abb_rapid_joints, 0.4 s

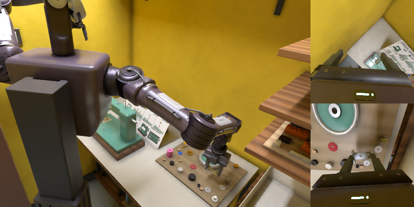R joints 108 129 -124 92 -70 -12 87, 137 -615 81, 0 0 -100, -53 -85 0, 52. L joints 147 26 -130 79 -74 35 136, 601 213 553, 38 -1 -92, -1 -100 1, 110. Torso joints 807. Base. Camera -601 -372 822, 87 7 -48, 11 -99 6
T_ROB_R: MoveAbsJ [108.2,128.6,-124.4,91.6,-70.1,-11.9,86.5], vmax, fine, tool0;
T_ROB_R: g_MoveTo 51.9;
T_ROB_L: MoveAbsJ [147.0,26.5,-129.6,78.7,-73.7,34.6,136.4], vmax, fine, tool0;
T_ROB_L: g_MoveTo 110.0;
Set_torso [807.3];
Set_base [0.0,0.0,0.0];

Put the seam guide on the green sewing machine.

T_ROB_R: MoveAbsJ [100.3,125.1,-124.0,92.6,-64.7,-7.1,52.4], vmax, fine, tool0;
T_ROB_R: g_MoveTo 42.1;
T_ROB_L: MoveAbsJ [147.0,26.6,-129.6,78.8,-73.7,34.5,136.5], vmax, fine, tool0;
Set_base [0.0,0.1,0.0];
